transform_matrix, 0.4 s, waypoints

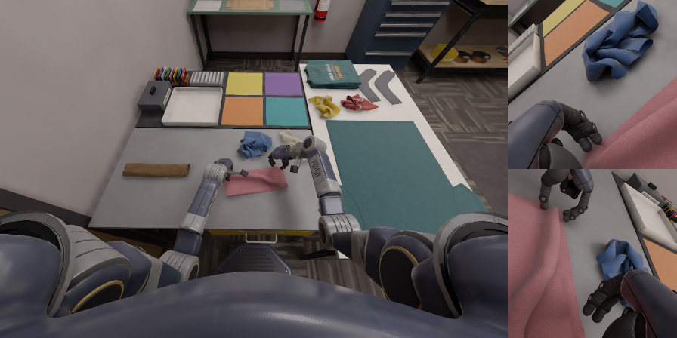R 533 -114 809, 0 0 -100, 49 87 0, 28, tips 15 26 124, 23 68 125, 6 68 126, -10 40 66, -22 39 60. L 499 122 781, 0 0 -100, -100 0 0, 34, tips 15 -22 124, 24 -72 125, 6 -71 126, -10 -40 66, -21 -39 60. Base. Head 0 60. Camera 100 0 1529, 50 0 -87, 0 -100 0
right matrix: -0.871 0.491 0.001 0.533 0.491 0.871 0.001 -0.114 -0.001 0.002 -1.000 0.809; gripper: 0.028; thumb: 0.015 0.026 0.124; index: 0.023 0.068 0.125; middle: 0.006 0.068 0.126; ring: -0.010 0.040 0.066; little: -0.022 0.039 0.060
left matrix: 0.001 -1.000 -0.001 0.499 -1.000 -0.001 -0.004 0.122 0.004 0.001 -1.000 0.781; gripper: 0.034; thumb: 0.015 -0.022 0.124; index: 0.024 -0.072 0.125; middle: 0.006 -0.071 0.126; ring: -0.010 -0.040 0.066; little: -0.021 -0.039 0.060
base: 0.000 0.000 0.000
head: 0.002 1.048

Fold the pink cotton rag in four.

right matrix: -0.903 0.429 0.000 0.535 0.429 0.903 0.001 -0.114 0.000 0.001 -1.000 0.808; thumb: 0.015 0.025 0.124; middle: 0.006 0.069 0.126; little: -0.021 0.039 0.060
left matrix: 0.001 -1.000 0.000 0.500 -1.000 -0.001 -0.003 0.121 0.003 0.000 -1.000 0.780; thumb: 0.015 -0.022 0.125; ring: -0.010 -0.040 0.067; little: -0.021 -0.040 0.059
head: 0.004 1.047
